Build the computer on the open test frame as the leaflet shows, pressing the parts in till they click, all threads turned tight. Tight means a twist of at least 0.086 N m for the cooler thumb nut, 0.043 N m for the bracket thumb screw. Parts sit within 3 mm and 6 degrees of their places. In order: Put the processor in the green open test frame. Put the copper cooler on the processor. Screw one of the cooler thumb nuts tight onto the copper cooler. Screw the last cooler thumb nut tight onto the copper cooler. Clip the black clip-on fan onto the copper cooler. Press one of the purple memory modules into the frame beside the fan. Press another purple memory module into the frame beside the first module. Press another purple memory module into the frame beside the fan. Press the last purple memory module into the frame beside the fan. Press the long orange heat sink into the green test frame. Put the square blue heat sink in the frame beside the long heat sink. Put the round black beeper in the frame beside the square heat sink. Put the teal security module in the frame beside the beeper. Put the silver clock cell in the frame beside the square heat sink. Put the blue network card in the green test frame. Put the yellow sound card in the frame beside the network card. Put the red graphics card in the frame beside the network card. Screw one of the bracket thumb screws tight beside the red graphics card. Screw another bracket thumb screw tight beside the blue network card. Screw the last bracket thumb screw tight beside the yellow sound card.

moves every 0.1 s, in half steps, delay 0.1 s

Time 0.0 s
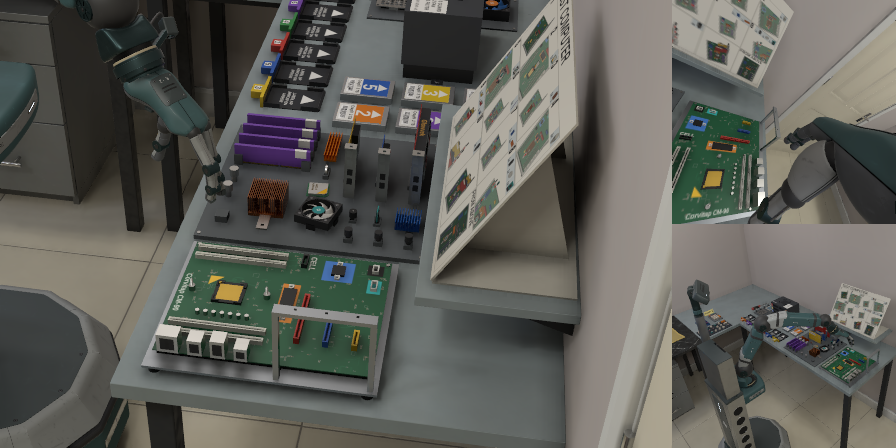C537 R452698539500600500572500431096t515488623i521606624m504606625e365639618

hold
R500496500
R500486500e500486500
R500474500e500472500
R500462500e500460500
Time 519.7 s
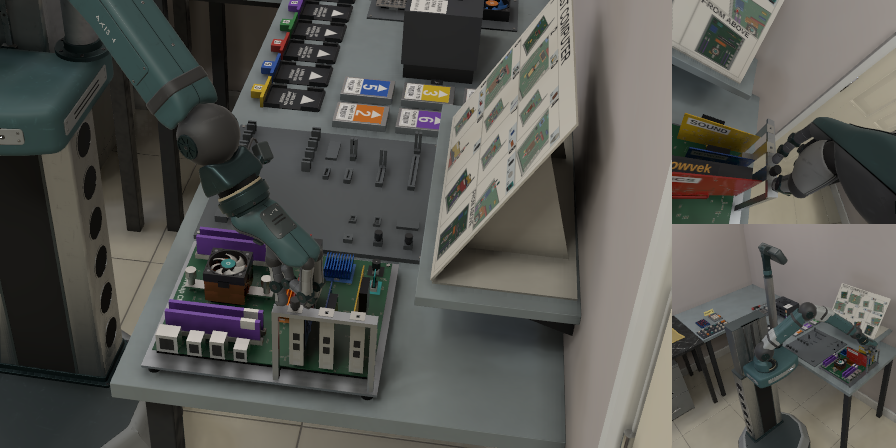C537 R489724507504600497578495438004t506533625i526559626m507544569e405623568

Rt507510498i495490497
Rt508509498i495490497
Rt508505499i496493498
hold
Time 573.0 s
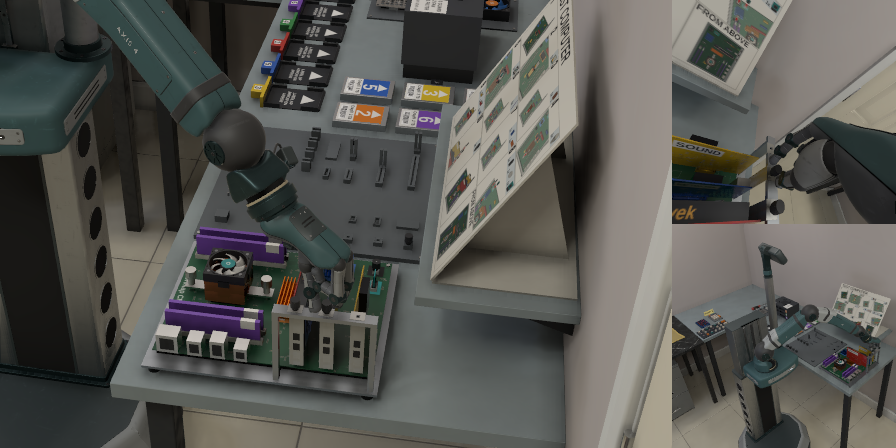C537 R499724505507600495580491440000t505539625i526554625m507544569e409628567

Ri496493498m500500501
Rt510506498
Rt510507498i497492497
Rt510508497i496491496
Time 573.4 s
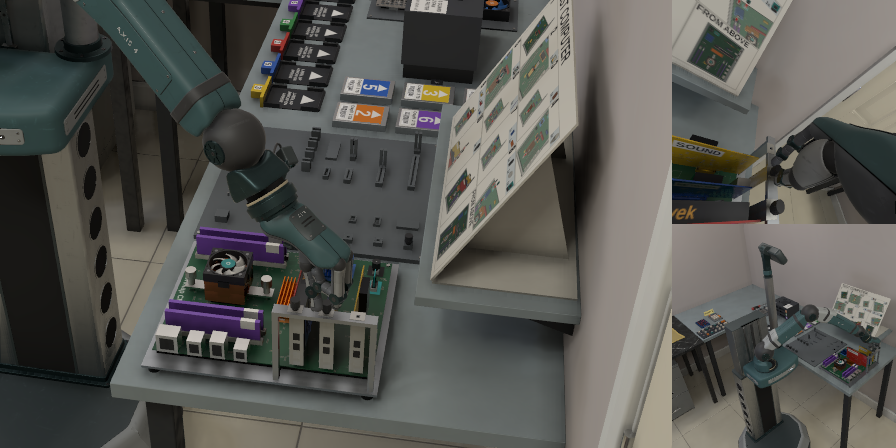C537 R499724505507600495580491440000t508538625i523556626m507544570e409628567

Rt510510497
Rt509511496i497490495
hold
Ri499489496
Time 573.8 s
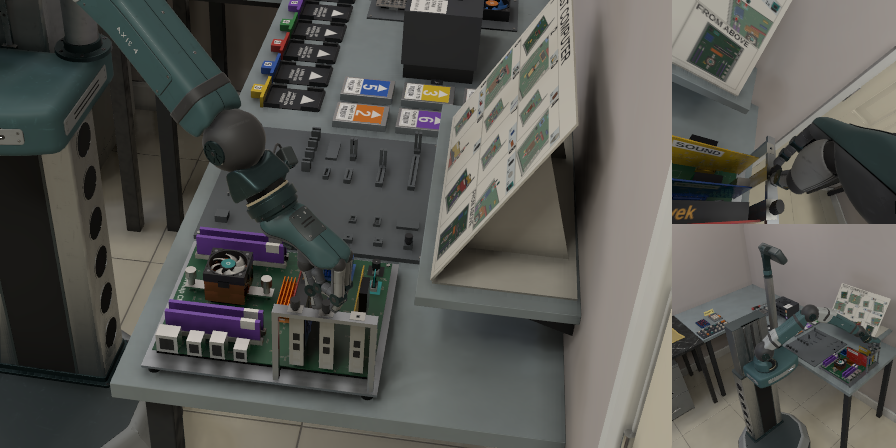C537 R498724505507600495580491440000t513536625i519558626m507544570e409628567

Rt503500500i498500500
Rt503497500i498503500
Rt503496500i499504500
Rt499497499i501503499
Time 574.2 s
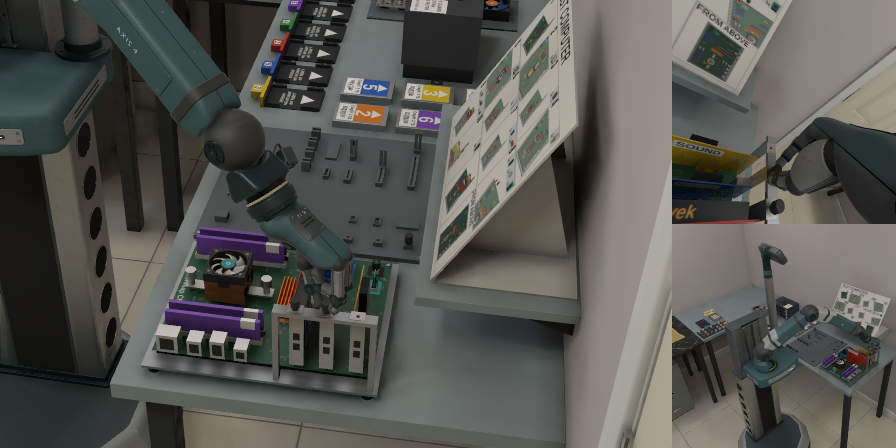C537 R498724505507600495580491440003t516534625i516560626m507544570e409628567

Rt493499500i506501500
Rt488503500i510498500
Rt488506500i510495500
Rt494507500i506494500
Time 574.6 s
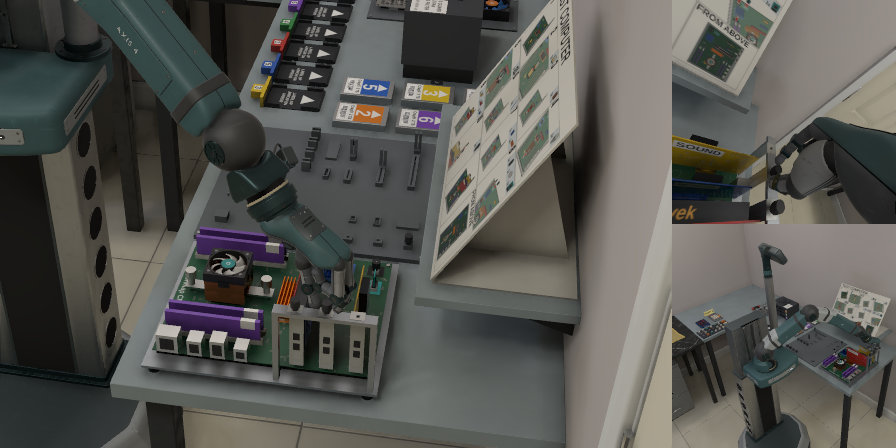C537 R499724505507600495580491440004t508533625i523561626m507544570e409628567

Rt502508499i500492499
Rt508511498i495489497
Rt510510498i495489496
Rt510506499i496493497
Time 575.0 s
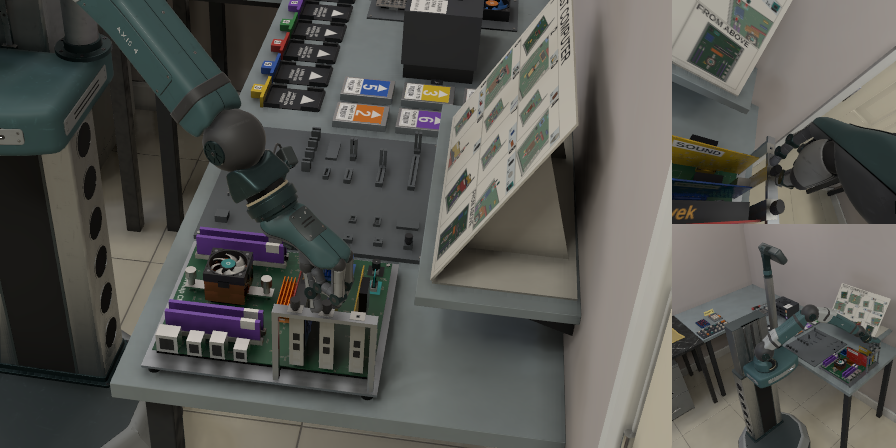C537 R498724505507600495580491440000t506540624i525554625m507544570e409628567

hold
Rt510506498i496493497
Rt510508497
Rt510509497i496491496
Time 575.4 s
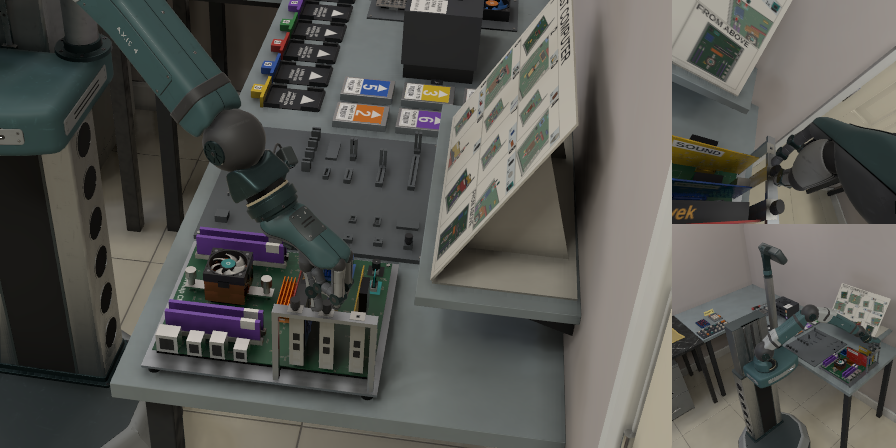C537 R499724505507600495580491440000t508539625i523555625m507544570e409628567

Ri496491496
Rt510511496i497490496
hold
hold
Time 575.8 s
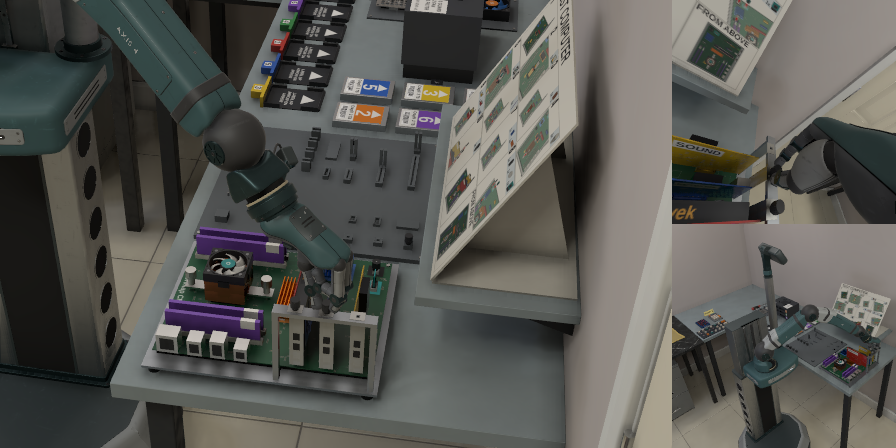C537 R498724505507600495580491440000t513536625i517558626m507544570e409628567

Rt503498500i499502500
Rt502495500i499505500
Rt500496500
Rt495498500i503502500
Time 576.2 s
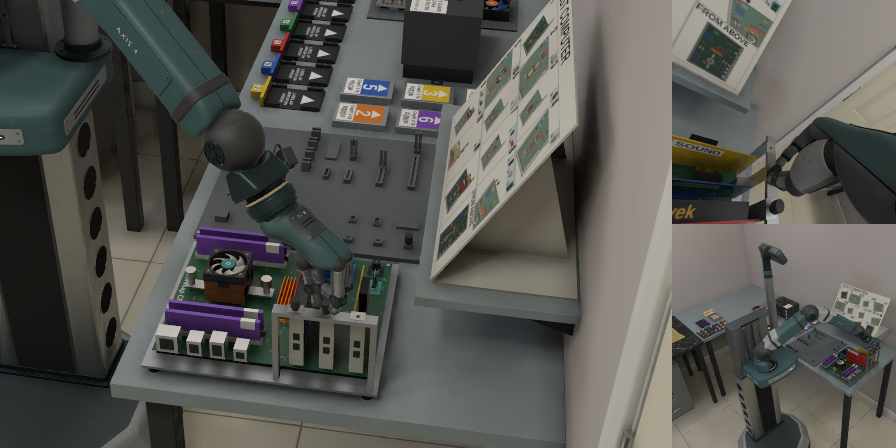C537 R498724505507600495580491440004t517533625i516560626m507544570e409628567

Rt490501500i509499500
Rt488505500i511495500
Rt491507500i508494500
Rt499508499i502493499
